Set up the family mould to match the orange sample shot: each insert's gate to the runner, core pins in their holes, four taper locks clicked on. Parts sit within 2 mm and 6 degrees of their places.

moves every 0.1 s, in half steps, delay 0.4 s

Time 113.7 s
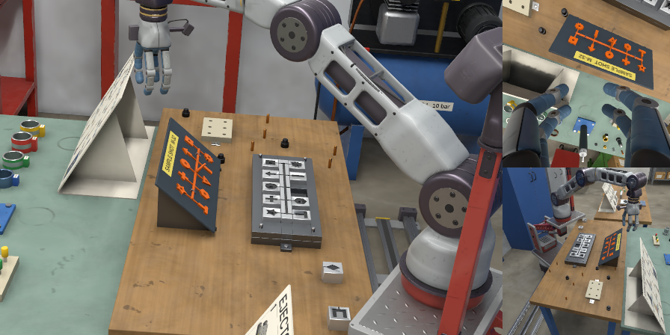C526 R463669691501600500535500406050t519467647i518533647m482533646r482468646e540613636

hold
B500499501
hold
hold
B501500501
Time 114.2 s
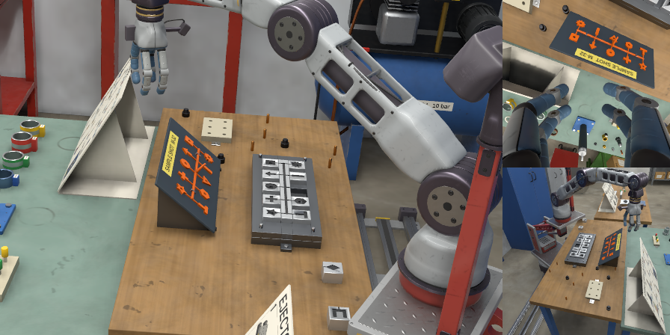C526 R462669691501600500536500407050t519467647i518533647m482533646r482468646e539613637

B501499501
B500498501
B501498501
B502498502
B501497502
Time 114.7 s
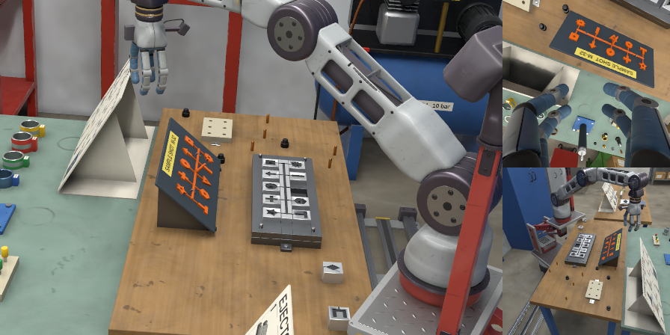C526 R461669691501600500536500407050t519467647i518533647m482533646r482468646e538613637

B501497502
B502498503
B502497503
B501496503
B502496503
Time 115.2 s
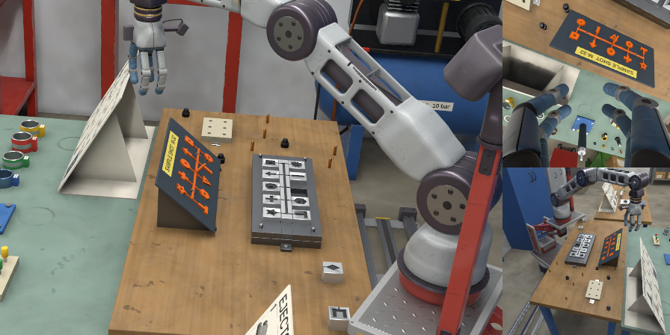C526 R461669691501600500537500407050t519467647i518533647m482533646r482468646e538613637

B503497504
B502496504
B502496504
B503496503
B502495504
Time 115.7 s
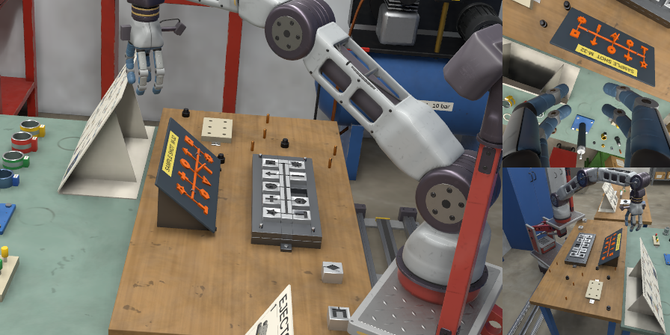C526 R459669691501600500538500408050t519467647i518533647m482533646r482468646e537613638

B502495504
B503495504
B502495504
B502495504
B503496505
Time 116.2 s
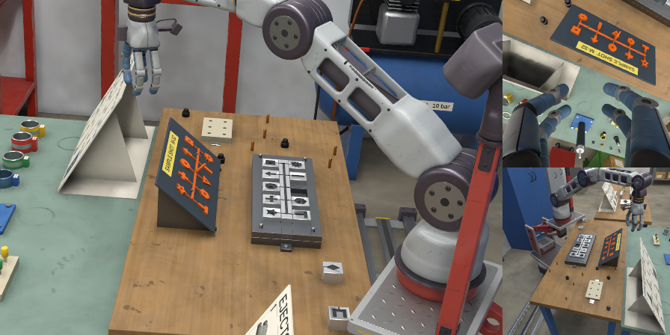C526 R457669690501600500539500408050t519467647i518533647m482533646r482468646e536613639

B503495505
B502495504
B502495504
B503495504
B503495504
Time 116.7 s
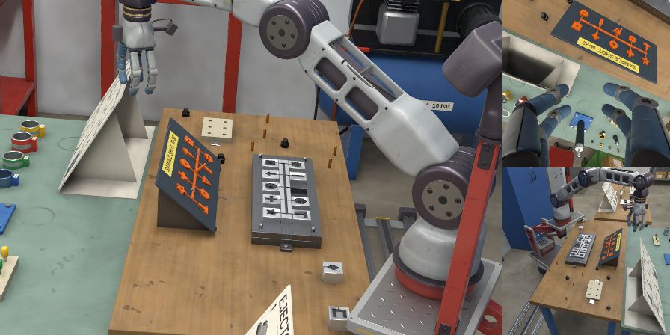C526 R455669689501600500541500409050t519467647i518533647m482533646r482468646e535613639

B502495504
B502496504
B502496504
B502496504
B502496503
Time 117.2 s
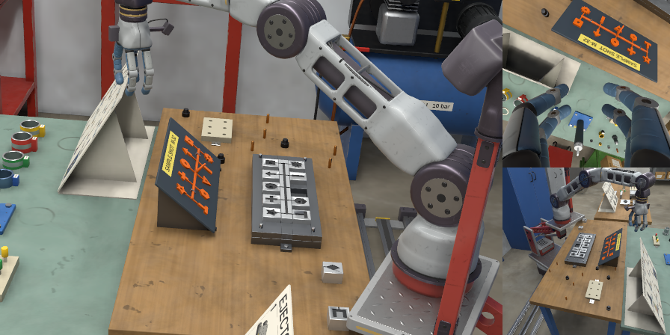C526 R453669689501600500542500409050t519467647i518533647m482533646r482468646e533613640

B502496503
B502496503
B501496503
B501497503
B502498503
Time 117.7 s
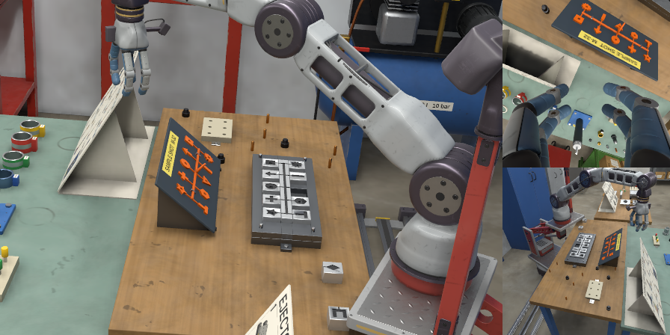C526 R451669688501600500543500410050t519467647i518533647m482533646r482468646e532613640

B501498502
B501497501
B501498501
R500502500 B501498502
hold
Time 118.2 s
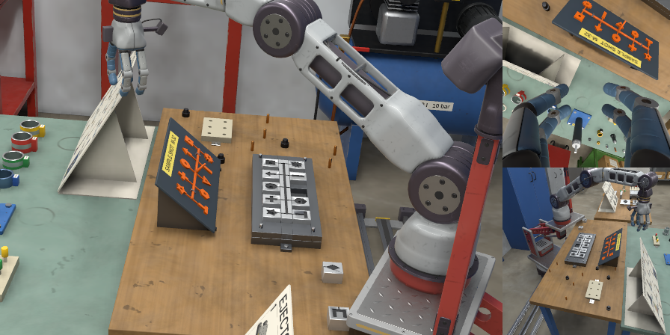C526 R450669688501600500545500410050t519467647i518533647m482533646r482468646e531613641

hold
hold
B500499501
B502495504
B506488510
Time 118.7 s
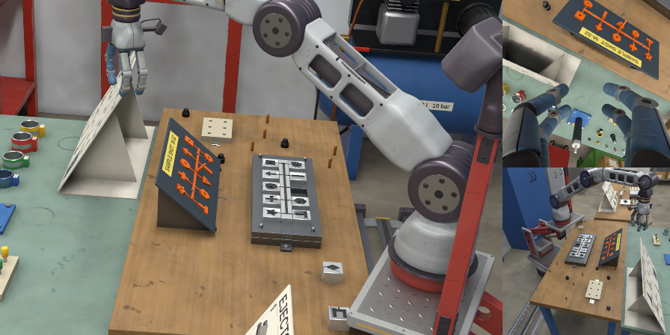C526 R449669688501600500545500411050t519467647i518533647m482533646r482468646e531613641

B510479518
B513469526
B516460533
B518453539
B519446544
B519441549
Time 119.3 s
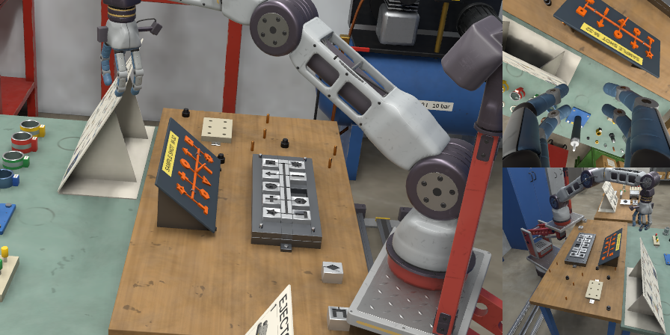C526 R446669686501600500547500412050t519467647i518533647m482533646r482468646e529612642

B518437552
B516435553
B514435553
B511436553
B507439551
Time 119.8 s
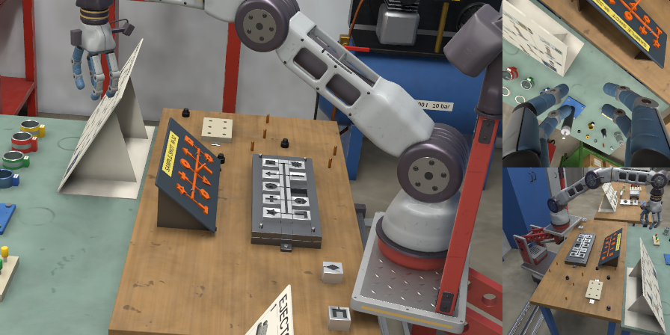C526 R432669679501600500560500420050t519467647i518533647m482533646r482468646e521613647

B504443548
B502449543
B501455538
B499463532
B498472525
